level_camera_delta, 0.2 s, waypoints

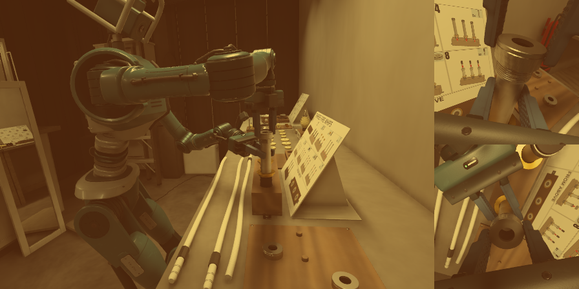R 137 145 760, 0 100 1, 90 0 44, 45. L 140 214 757, 62 22 -76, -78 0 -63, 31. Base. Camera 388, -2 23 97, 100 7 0

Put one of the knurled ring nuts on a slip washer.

R500506500500500500490 L500500500500500500469 B500500500
